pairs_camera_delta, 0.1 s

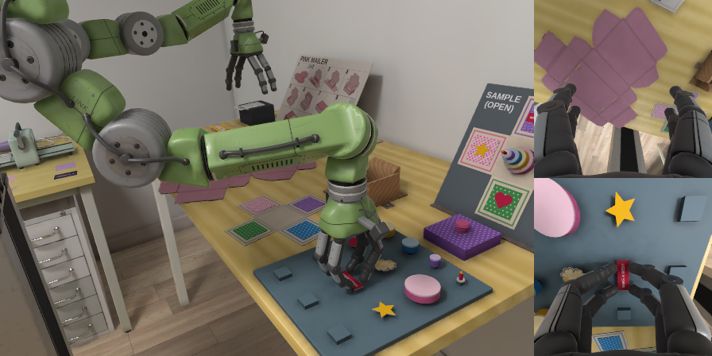R 141 163 714, 10 91 40, -89 26 -37, 14, tips 18 -15 146, 18 15 146, -18 15 147, -18 -15 147. L -48 -265 1206, 10 91 40, 72 21 -66, 126, tips 18 74 147, 18 -74 147, -18 -74 147, -18 74 147. Base. Camera 476, -10 -91 -39

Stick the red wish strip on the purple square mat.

R: grip=-8 thumb thumb_x=+0 thumb_y=+4 thumb_z=+0 index index_x=+0 index_y=-5 index_z=+0 middle middle_x=+0 middle_y=-5 middle_z=+0 ring ring_x=+0 ring_y=+5 ring_z=+0 | L: position x=+0 y=+0 z=+0 | base forward=+0 left=+0 turn_left=+0.0
